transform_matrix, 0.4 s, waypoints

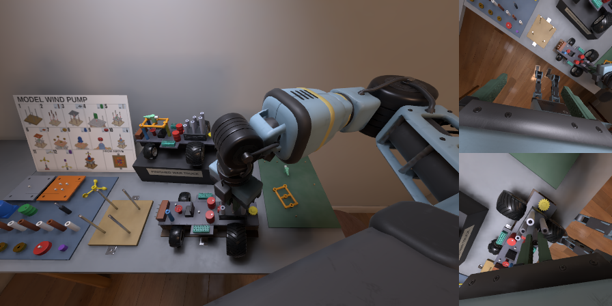R 377 -107 154, 0 0 -100, -90 -43 0, 11. L 367 225 464, 0 0 -100, 0 -100 0, 110. Base. Head -20 45. Camera 189 -28 537, 67 -24 -71, -34 -94 0
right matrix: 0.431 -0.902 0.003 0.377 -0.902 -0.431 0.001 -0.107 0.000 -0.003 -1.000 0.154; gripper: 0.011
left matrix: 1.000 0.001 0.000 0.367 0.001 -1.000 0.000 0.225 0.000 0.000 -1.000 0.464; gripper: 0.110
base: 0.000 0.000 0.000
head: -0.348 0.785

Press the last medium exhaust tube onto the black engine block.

right matrix: 0.431 -0.902 0.003 0.377 -0.902 -0.431 0.001 -0.108 0.000 -0.003 -1.000 0.139; gripper: 0.000
